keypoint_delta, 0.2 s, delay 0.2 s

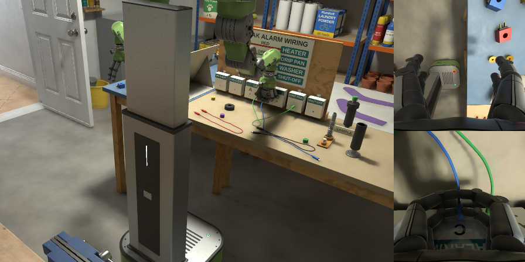R 412 694 1738, 0 100 0, -80 0 59, 0, tips 18 -7 131, 18 5 131, -18 10 130, -18 -11 129. L -392 616 1840, 0 100 0, 65 0 76, 126, tips 18 74 147, 18 -74 147, -18 -74 147, -18 74 147. Base. Camera 746, 2 46 89, 100 -5 0

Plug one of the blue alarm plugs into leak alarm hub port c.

R503498502501501501501501501t500518486i500474479m500477482r500525482 L501500501499501500499500500 B500500500
